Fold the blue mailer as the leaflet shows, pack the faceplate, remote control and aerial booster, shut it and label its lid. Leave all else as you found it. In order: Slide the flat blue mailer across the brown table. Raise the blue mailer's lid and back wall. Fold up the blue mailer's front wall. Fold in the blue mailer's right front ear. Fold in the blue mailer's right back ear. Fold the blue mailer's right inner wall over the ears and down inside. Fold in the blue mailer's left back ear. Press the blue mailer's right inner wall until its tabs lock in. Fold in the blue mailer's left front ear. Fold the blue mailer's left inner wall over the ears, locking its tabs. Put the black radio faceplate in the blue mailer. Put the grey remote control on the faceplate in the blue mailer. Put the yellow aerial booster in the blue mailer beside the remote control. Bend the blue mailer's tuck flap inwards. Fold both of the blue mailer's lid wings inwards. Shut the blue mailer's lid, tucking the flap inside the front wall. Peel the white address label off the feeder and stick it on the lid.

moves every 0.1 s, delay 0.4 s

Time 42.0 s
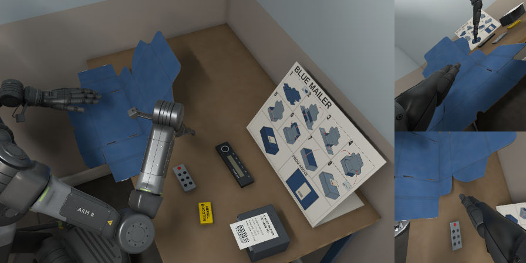C551 R482743419492594467520534592030t557603574i527643597m504653602r482645598l460623585e463722346 L396757470541591509411542480029t556396574i527357597m505347602r483355597l461379588e278735452

Rt501500500
hold
Rt499500500
Rt500499500
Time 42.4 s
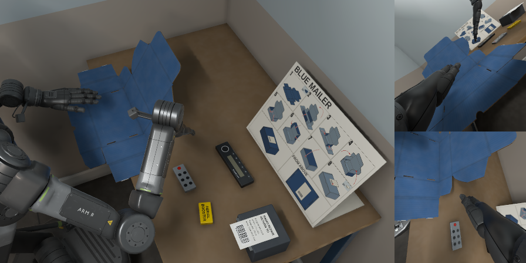C551 R482743419492594467520534592029t556604574i527643597m504653602r482645598l460623585e463722346 L396758470541591509411542480029t556396574i527357597m505347602r483355597l461379588e279735452

Rt499500500
B496503499
B487510496
B475520492
